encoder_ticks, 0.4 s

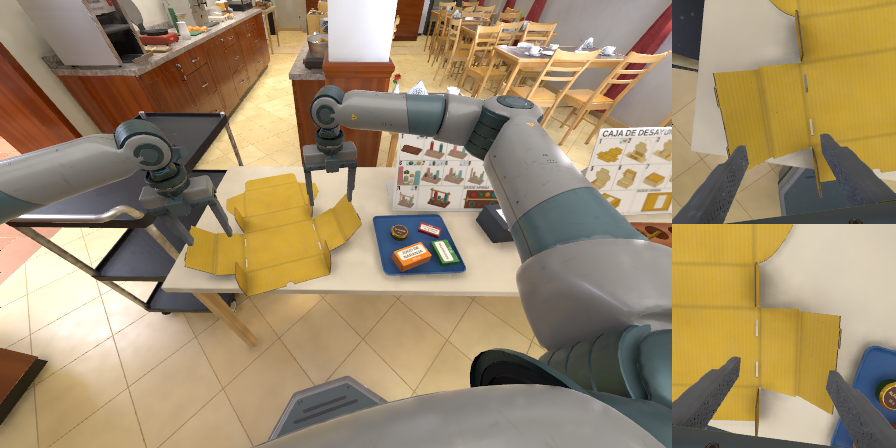R joints 91 31 -89 96 -89 91 -109, 628 -141 151, 0 0 -100, -9 -100 0, 103. L joints 88 42 -87 109 89 -91 69, 582 200 142, 2 -2 -100, 3 -100 2, 86. Torso joints 643. Base. Head -15 48. Camera 132 -20 606, 64 -18 -74, -27 -96 0
3085,2404,1030,3146,1038,3080,802,103,3053,2526,1060,3289,3057,1016,2828,86,643,0,0,2048,1873,2593

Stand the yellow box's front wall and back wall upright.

3086,2346,1029,3035,1033,3080,980,100,3065,2464,1047,3449,3036,1004,3048,68,643,0,0,2048,1875,2593
